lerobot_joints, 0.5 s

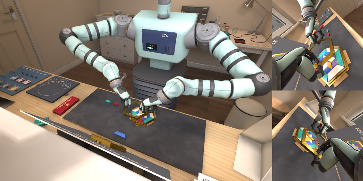R joints 83 61 -95 128 39 -39 66, 415 -55 45, 6 10 -99, 50 86 12, 1, tips 15 28 90, 16 46 92, 5 37 53. L joints 62 59 -71 127 55 -50 44, 416 56 45, 6 -11 -99, -49 86 -13, 2, tips 15 -27 91, 16 -45 92, 6 -37 54. Torso joints 170. Base. Camera 891 210 543, -74 -33 -59, -41 91 1
{"right_j1.pos": 83.0, "right_j2.pos": 60.6, "right_j3.pos": -95.2, "right_j4.pos": 127.5, "right_j5.pos": 39.2, "right_j6.pos": -39.5, "right_j7.pos": 66.3, "right_grip.pos": 1, "right_thumb_x.pos": 14.6, "right_thumb_y.pos": 28.0, "right_thumb_z.pos": 89.7, "right_index_x.pos": 15.7, "right_index_y.pos": 46.1, "right_index_z.pos": 92.1, "right_middle_x.pos": 5.4, "right_middle_y.pos": 37.3, "right_middle_z.pos": 52.9, "left_j1.pos": 61.8, "left_j2.pos": 58.8, "left_j3.pos": -70.7, "left_j4.pos": 126.8, "left_j5.pos": 54.8, "left_j6.pos": -49.5, "left_j7.pos": 44.2, "left_grip.pos": 2, "left_thumb_x.pos": 15.0, "left_thumb_y.pos": -26.9, "left_thumb_z.pos": 90.7, "left_index_x.pos": 16.5, "left_index_y.pos": -45.0, "left_index_z.pos": 91.6, "left_middle_x.pos": 5.7, "left_middle_y.pos": -37.1, "left_middle_z.pos": 53.5, "t1.pos": 169.8, "forward.pos": 0.0, "left.pos": 0.0, "turn_left.pos": 0.0}

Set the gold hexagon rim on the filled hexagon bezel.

{"right_j1.pos": 80.9, "right_j2.pos": 53.8, "right_j3.pos": -92.8, "right_j4.pos": 127.4, "right_j5.pos": 38.8, "right_j6.pos": -47.7, "right_j7.pos": 72.1, "right_grip.pos": 0, "right_thumb_x.pos": 15.1, "right_thumb_y.pos": 32.1, "right_thumb_z.pos": 88.2, "right_index_x.pos": 16.6, "right_index_y.pos": 41.5, "right_index_z.pos": 89.4, "right_middle_x.pos": 5.4, "right_middle_y.pos": 37.4, "right_middle_z.pos": 52.9, "left_j1.pos": 58.4, "left_j2.pos": 65.3, "left_j3.pos": -70.7, "left_j4.pos": 129.8, "left_j5.pos": 53.9, "left_j6.pos": -44.8, "left_j7.pos": 40.6, "left_grip.pos": 0, "left_thumb_x.pos": 15.6, "left_thumb_y.pos": -31.8, "left_thumb_z.pos": 88.9, "left_index_x.pos": 17.0, "left_index_y.pos": -40.2, "left_index_z.pos": 88.8, "left_middle_x.pos": 5.7, "left_middle_y.pos": -37.1, "left_middle_z.pos": 53.4, "t1.pos": 169.9, "forward.pos": 0.1, "left.pos": -0.2, "turn_left.pos": 0.0}
